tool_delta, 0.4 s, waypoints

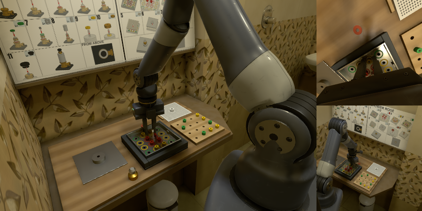R -53 443 630, 0 100 -1, 95 0 32, 21. Base. Camera 492, -2 47 88, 100 5 0

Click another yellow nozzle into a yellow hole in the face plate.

R492531470500500506500 B500500500
